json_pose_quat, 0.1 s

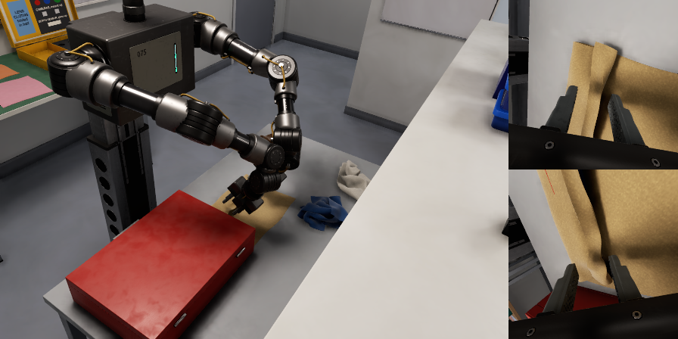R 455 -33 49, -57 1 -82, 82 -1 -57, 40. L 449 128 50, -57 1 -82, 82 -1 -57, 40. Base. Camera 1002 -835 941, -40 69 -60, 83 55 7
{"right": {"position": [0.455, -0.033, 0.049], "rotation": [0.215, -0.679, -0.669, 0.211], "gripper": 0.040}, "left": {"position": [0.449, 0.128, 0.050], "rotation": [0.216, -0.678, -0.671, 0.208], "gripper": 0.040}, "base": [0.000, 0.000, 0.000]}

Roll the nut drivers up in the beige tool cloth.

{"right": {"position": [0.454, -0.033, 0.049], "rotation": [0.207, -0.680, -0.673, 0.204]}, "left": {"position": [0.448, 0.128, 0.050], "rotation": [0.210, -0.680, -0.673, 0.202]}, "base": [0.000, 0.000, -0.001]}
